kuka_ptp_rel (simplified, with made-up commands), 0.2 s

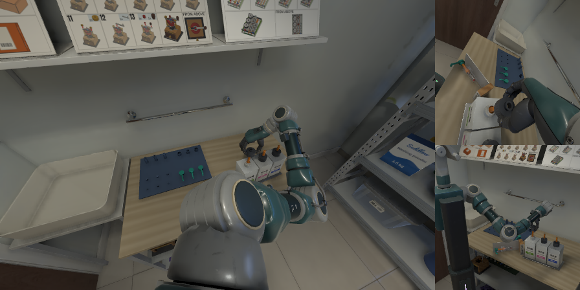R joints -49 18 102 92 86 -105 -72, -54 -575 257, 0 1 -100, 100 3 0, 37, tips 15 20 124, 24 72 126, 6 73 125, -10 42 56, -22 42 51. Torso joints 813. Base. Head -84 45. Camera 56 -87 777, 7 -70 -71, -99 -10 0

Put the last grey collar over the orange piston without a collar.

PTP_REL {A1 1.36, A2 -1.65, A3 -1.80, A4 0.29, A5 -1.38, A6 1.47, A7 -1.50}
GRIP(22.5)
